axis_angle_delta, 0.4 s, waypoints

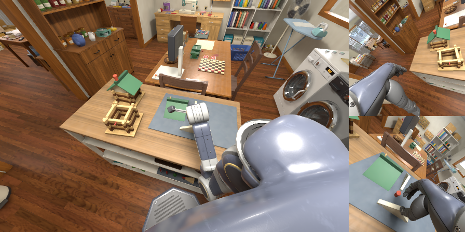R 391 -299 141, 5 -4 -100, 74 -67 7, 26, tips 15 26 125, 23 68 126, 7 68 126, -10 40 66, -22 39 59. L 465 306 427, 0 0 -100, -100 0 0, 96, tips 15 12 123, 21 -106 124, 4 -106 125, -13 -107 122, -28 -104 102. Base. Head -28 51. Camera 100 -35 646, 55 -30 -78, -47 -88 0

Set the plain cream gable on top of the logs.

right position: -1.4 -1.6 -4.0; rotation: -0.18 0.12 -0.98 2.4; thumb: 0.0 0.0 0.0; middle: 0.0 0.1 -0.1; ring: 0.0 0.0 0.0; little: 0.0 0.0 0.0
left position: 0.0 0.0 0.0; rotation: 0.45 -0.85 0.27 0.1
base: 0.0 0.0 0.0
head: 0.1 -0.1
